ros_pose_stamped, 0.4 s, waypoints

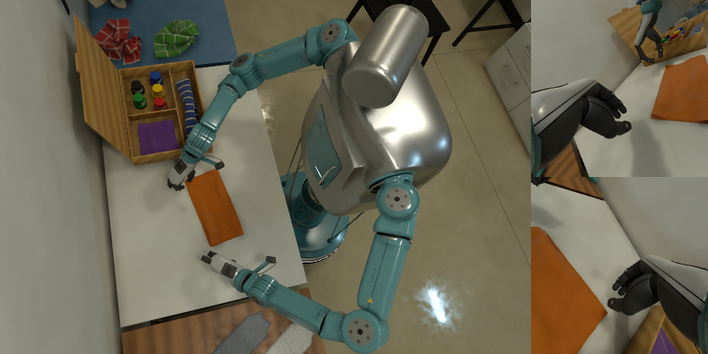R 545 -50 77, -10 -4 -99, 90 41 -11, 17, tips 15 31 124, 21 62 125, 4 62 125. L 493 221 82, 18 -33 -93, -77 53 -34, 17, tips 15 -31 124, 21 -62 125, 4 -62 125. Base. Camera 531 404 1275, -20 -33 -92, -96 23 12
right_pose: {position: {x: 0.5447, y: -0.0499, z: 0.0773}, orientation: {x: -0.540, y: -0.840, z: 0.044, w: 0.030}}
right_gripper: {position: 0.0166}
right_thumb: {thumb_x: 0.0149, thumb_y: 0.0307, thumb_z: 0.1242}
right_index: {index_x: 0.0211, index_y: 0.0624, index_z: 0.1250}
right_middle: {middle_x: 0.0042, middle_y: 0.0623, middle_z: 0.1249}
left_pose: {position: {x: 0.4929, y: 0.2209, z: 0.0821}, orientation: {x: -0.443, y: 0.876, z: -0.191, w: 0.004}}
left_gripper: {position: 0.0165}
left_thumb: {thumb_x: 0.0146, thumb_y: -0.0309, thumb_z: 0.1242}
left_index: {index_x: 0.0211, index_y: -0.0624, index_z: 0.1253}
left_middle: {middle_x: 0.0040, middle_y: -0.0624, middle_z: 0.1248}
base: {forward: 0.0000, left: 0.0000, turn_left: 0.000}

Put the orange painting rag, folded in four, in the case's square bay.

right_pose: {position: {x: 0.5381, y: -0.0413, z: 0.0781}, orientation: {x: -0.485, y: -0.873, z: 0.037, w: 0.023}}
right_gripper: {position: 0.0510}
right_thumb: {thumb_x: 0.0148, thumb_y: 0.0111, thumb_z: 0.1243}
right_index: {index_x: 0.0211, index_y: 0.0827, index_z: 0.1250}
right_middle: {middle_x: 0.0042, middle_y: 0.0817, middle_z: 0.1249}
left_pose: {position: {x: 0.4931, y: 0.2207, z: 0.0821}, orientation: {x: -0.442, y: 0.876, z: -0.191, w: 0.007}}
left_gripper: {position: 0.0163}
left_thumb: {thumb_x: 0.0145, thumb_y: -0.0310, thumb_z: 0.1242}
left_index: {index_x: 0.0212, index_y: -0.0631, index_z: 0.1249}
left_middle: {middle_x: 0.0039, middle_y: -0.0628, middle_z: 0.1248}
base: {forward: 0.0000, left: 0.0001, turn_left: 0.000}
